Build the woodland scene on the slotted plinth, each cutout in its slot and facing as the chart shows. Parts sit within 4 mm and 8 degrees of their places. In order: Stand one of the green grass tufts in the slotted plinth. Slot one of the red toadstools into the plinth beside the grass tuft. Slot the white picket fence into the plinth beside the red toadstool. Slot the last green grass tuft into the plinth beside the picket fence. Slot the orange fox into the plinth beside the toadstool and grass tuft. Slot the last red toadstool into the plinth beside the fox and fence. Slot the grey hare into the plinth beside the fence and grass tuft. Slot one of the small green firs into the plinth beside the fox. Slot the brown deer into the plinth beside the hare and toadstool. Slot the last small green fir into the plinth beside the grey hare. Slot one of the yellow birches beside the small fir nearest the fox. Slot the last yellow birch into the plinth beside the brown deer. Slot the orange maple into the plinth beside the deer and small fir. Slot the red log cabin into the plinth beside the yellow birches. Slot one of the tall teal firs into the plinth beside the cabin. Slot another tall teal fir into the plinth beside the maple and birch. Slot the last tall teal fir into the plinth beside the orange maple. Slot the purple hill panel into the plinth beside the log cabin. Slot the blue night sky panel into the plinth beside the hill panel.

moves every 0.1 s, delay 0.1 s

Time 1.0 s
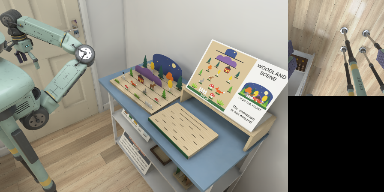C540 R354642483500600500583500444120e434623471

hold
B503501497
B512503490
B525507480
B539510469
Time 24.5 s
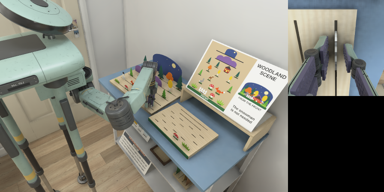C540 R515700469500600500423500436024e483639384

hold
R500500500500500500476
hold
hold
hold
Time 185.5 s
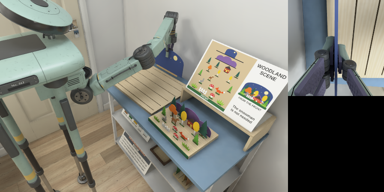C540 R549659550500600500424500435002e507625474

R489465466500501500500
R486472457
R487481450499501501500
R489486447499501501500
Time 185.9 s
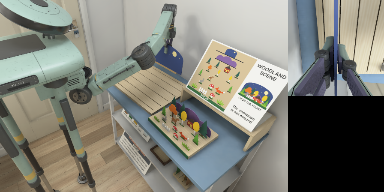C540 R544648536501600501423501436002e506619463

R495491445499502501500e495491447
R501494445
R508497445500501501500
R513499447500501501500
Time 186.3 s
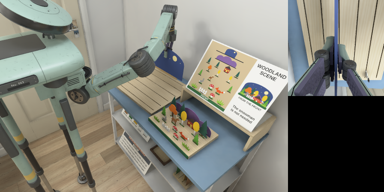C540 R542644514501600500422501437002e504615441

R518501447500502501500
R522503447
R524504450499502500500
R525505451
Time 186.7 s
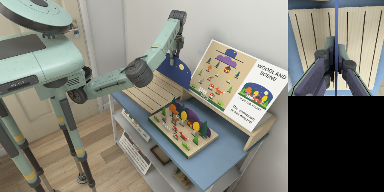C540 R551645489500600501420501439002e501618422

R525507451499502500500
R525509451
R526511452500501500500
R526513453500501500500
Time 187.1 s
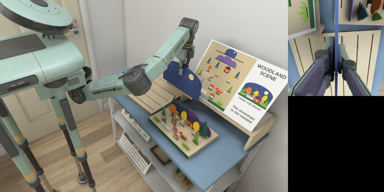C540 R561648468500600501419500441002e499622413

R526515455
R525519456499501499500
R525523457
R522526462500501500500
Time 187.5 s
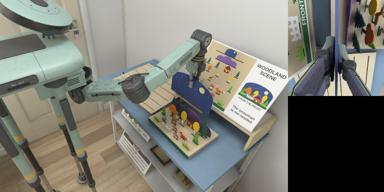C540 R571656450500600500419500442002e498627407

R517527471500501500500
R512527481
R506522491
R501515497
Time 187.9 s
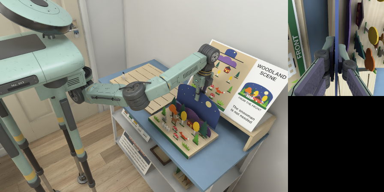C540 R576666441500600500418500443002e498632405

R500507500
hold
hold
hold
R500501500499501501500
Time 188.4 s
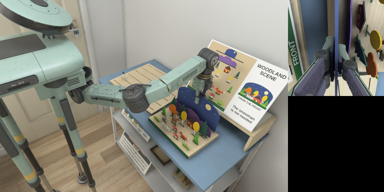C540 R576669441500600500418500443002e498634403

R499503500498501501500
R500503500
R500503500499500500500
R500504500
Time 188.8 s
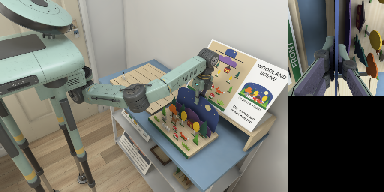C540 R576670440499600498418498443002e499634404

R500505500
hold
hold
hold
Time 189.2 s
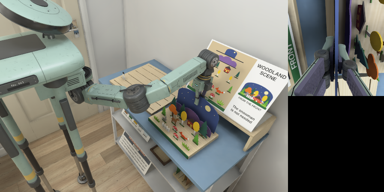C540 R576671440499600499417498444002e499635404

R499500501
hold
R500500500
R500501499
R500502499
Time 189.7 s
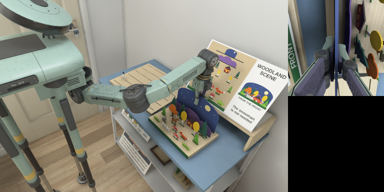C540 R576671441499600498418498443002e499635404

R500502500
hold
hold
R500500500
hold
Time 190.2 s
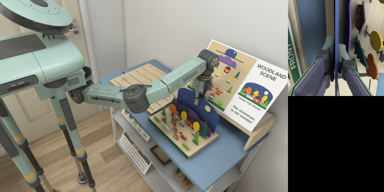C540 R576671440499600499418498443002e499635403

hold
R501501499
hold
hold
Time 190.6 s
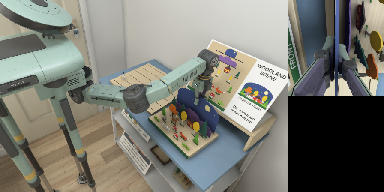C540 R576671440499600499418498443002e499635404

R500502500
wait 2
R501499500
R501498499
R500497499500500499500
R500498500501500499500
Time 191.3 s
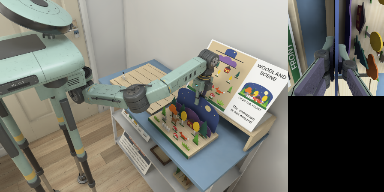C540 R577671440499600498418498443002e499635403

R500498500
hold
hold
R499501501501499500500
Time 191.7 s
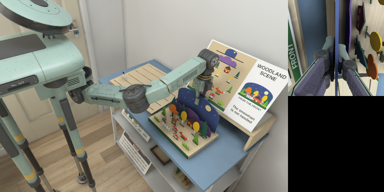C540 R577670440500600499418499443002e498635403

hold
hold
hold
R500501500
R500502500
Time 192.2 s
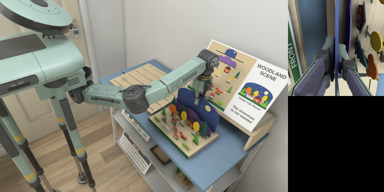C540 R576671440500600500418500443002e498635403

R500503500
R500503500
R500502500
hold
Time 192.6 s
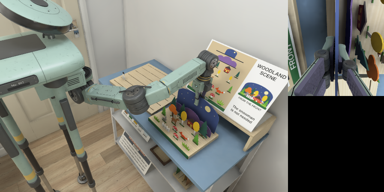C540 R576672440500600500418500443002e498636402

hold
R500503500
R500507500
R500507500
R500503500500500500510
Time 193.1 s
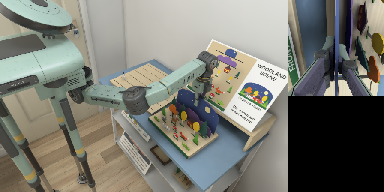C540 R576674440500600500418500443002e498636402

R500501500
hold
hold
R500499500500500501507
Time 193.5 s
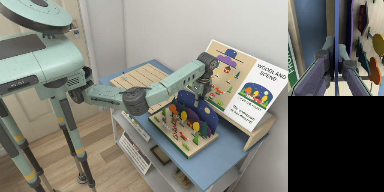C540 R576674440500600500418500443006e498637402

R500491500
R500480500500500500500
R500469500
R499462500
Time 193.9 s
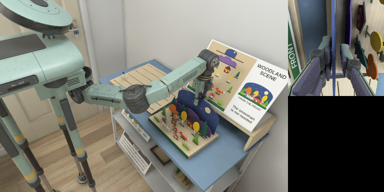C540 R576667440499600500418499443013e498633404

R497464498
R492471495500500500535
R482483487
R473493479
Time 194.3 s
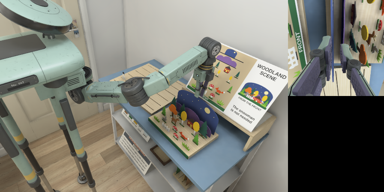C540 R573655438500600500418500443017e496627404

R470499477
R473500480
R480501486
R487501491
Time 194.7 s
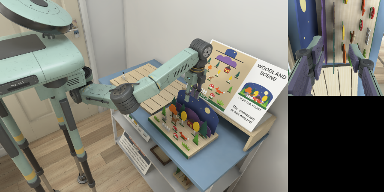C540 R562655430500600500418500443045e488627394

R493501495
hold
R500500500
hold
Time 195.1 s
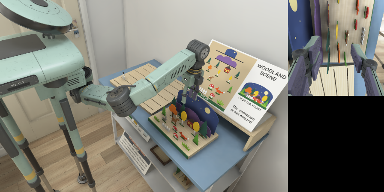C540 R560655429500600500418500443048e485628391

hold
hold
hold
hold
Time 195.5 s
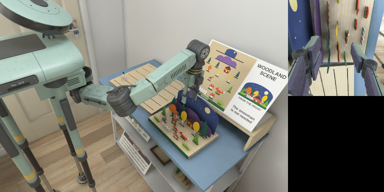C540 R560655429500600500418500443048e485628391

hold
hold
hold
hold
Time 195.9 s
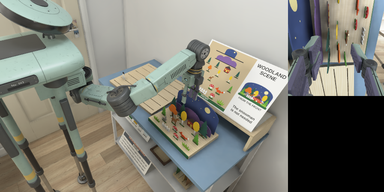C540 R560655429500600500418500443048e485628392

done
